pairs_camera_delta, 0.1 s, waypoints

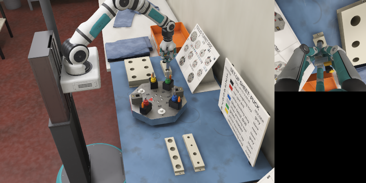R 204 -216 1913, 6 77 64, -43 -56 71, 16, tips 0 -17 146, 15 -4 146, 10 12 145, -10 13 146, -17 -5 146. Base. Camera 1192, -6 -77 -64

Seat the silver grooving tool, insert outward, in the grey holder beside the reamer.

position x=+8 y=-9 z=-40 rotation rx=+0.6 ry=+7.6 rz=+6.4 grip=-14 thumb thumb_x=+0 thumb_y=+14 thumb_z=-8 index index_x=-20 index_y=+1 index_z=-12 middle middle_x=-15 middle_y=-12 middle_z=-12 ring ring_x=+12 ring_y=-18 ring_z=-13 little little_x=+21 little_y=+8 little_z=-15 | base forward=+0 left=-1 turn_left=+0.0
